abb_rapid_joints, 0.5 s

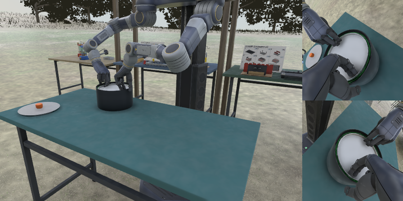R joints 85 80 -116 97 106 -65 -94, 323 -335 116, 3 -17 -99, -15 97 -17, 31, tips 15 22 125, 23 65 124, 6 69 124, -10 40 66, -21 39 60. L joints 2 55 -93 94 49 -64 13, 293 -141 117, -2 17 -99, -15 97 17, 30, tips 15 -22 124, 23 -66 124, 6 -68 124, -10 -40 66, -21 -39 60. Torso joints 679. Base. Camera 961 758 426, -65 -69 -32, -72 69 0
T_ROB_R: MoveAbsJ [84.6,80.4,-115.9,96.9,106.1,-64.7,-94.1], vmax, fine, tool0;
T_ROB_R: g_MoveTo 30.6;
T_ROB_R: Set_thumb [14.7,21.6,124.7];
T_ROB_R: Set_index [22.8,65.4,123.9];
T_ROB_R: Set_middle [6.2,69.0,124.0];
T_ROB_R: Set_ring [-9.9,40.2,66.0];
T_ROB_R: Set_little [-21.5,39.0,59.6];
T_ROB_L: MoveAbsJ [1.7,54.9,-92.5,93.9,48.6,-63.5,13.1], vmax, fine, tool0;
T_ROB_L: g_MoveTo 30.1;
T_ROB_L: Set_thumb [14.9,-21.8,124.5];
T_ROB_L: Set_index [23.0,-66.0,124.4];
T_ROB_L: Set_middle [5.9,-67.9,124.1];
T_ROB_L: Set_ring [-9.7,-40.1,66.2];
T_ROB_L: Set_little [-21.5,-38.7,59.7];
Set_torso [679.4];
Set_base [0.0,0.0,0.0];

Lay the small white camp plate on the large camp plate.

T_ROB_R: MoveAbsJ [85.2,82.9,-113.0,99.0,107.9,-67.1,-92.4], vmax, fine, tool0;
T_ROB_R: g_MoveTo 69.1;
T_ROB_R: Set_thumb [14.6,7.8,124.7];
T_ROB_R: Set_index [23.8,89.9,125.1];
T_ROB_R: Set_middle [6.2,89.6,125.0];
T_ROB_R: Set_ring [-9.8,40.3,66.6];
T_ROB_R: Set_little [-21.1,39.2,60.2];
T_ROB_L: MoveAbsJ [2.0,57.0,-90.2,97.0,50.6,-67.0,13.9], vmax, fine, tool0;
T_ROB_L: g_MoveTo 40.8;
T_ROB_L: Set_thumb [14.9,-18.8,124.5];
T_ROB_L: Set_index [23.9,-75.5,125.4];
T_ROB_L: Set_middle [6.6,-74.6,125.7];
T_ROB_L: Set_ring [-9.7,-40.1,66.7];
T_ROB_L: Set_little [-21.1,-38.5,59.1];
Set_base [0.0,0.1,0.0];
